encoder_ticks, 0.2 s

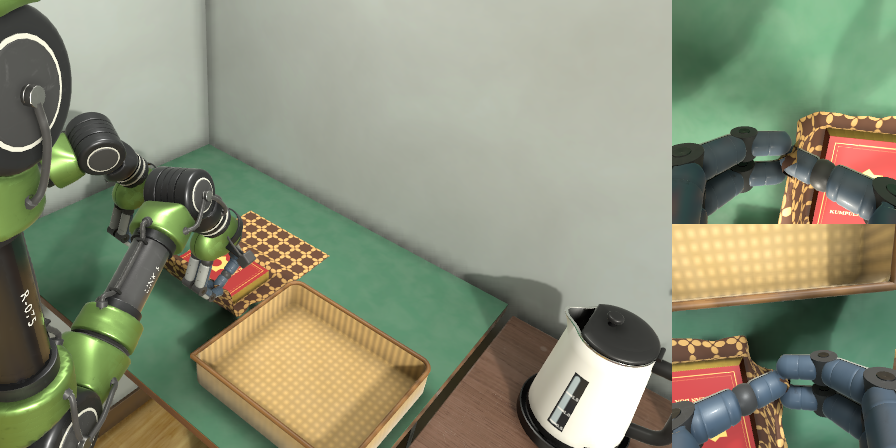R joints -24 -9 120 -14 -76 -158, 429 -95 98, -4 0 -100, -100 -1 4, 0, tips 0 -7 129, 12 4 131, -12 4 131. L joints -23 -9 119 -14 -75 -158, 429 102 93, -4 0 -100, 100 1 -4, 0, tips 0 6 130, 12 -4 131, -12 -5 131. Torso joints 693. Base. Camera -72 -659 806, 67 45 -59, 62 -78 10
1780,1947,3409,1888,1186,252,0,0,-7,129,12,4,131,-12,4,131,1791,1941,3405,1884,1193,256,0,0,6,130,12,-4,131,-12,-5,131,693,0,0,2048

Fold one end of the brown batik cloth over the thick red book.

1821,2063,3318,1918,1138,203,0,0,3,124,12,-3,127,-12,-3,127,1837,2046,3326,1924,1151,206,0,0,-3,123,12,3,126,-12,3,126,693,0,0,2048
